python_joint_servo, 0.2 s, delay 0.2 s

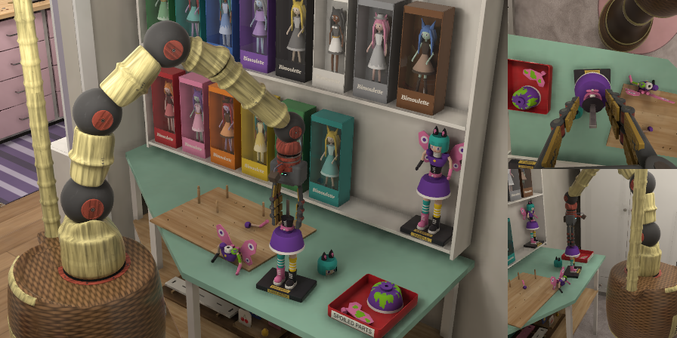R joints 3 12 29 95 0 45 -39, 578 -31 1011, 0 0 -100, -58 82 0, 52. Torso joints 254. Base. Camera -323 -1654 2064, 40 81 -44, 90 -44 -1
arm.servo_j([0.060, 0.202, 0.500, 1.652, 0.003, 0.782, -0.675])
arm.gripper.move(0.052)
torso.move(0.254)
base.move(0.000, 0.000, 0.000)

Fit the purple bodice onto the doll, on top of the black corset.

arm.servo_j([0.054, 0.159, 0.478, 1.667, 0.001, 0.834, -0.616])
arm.gripper.move(0.061)
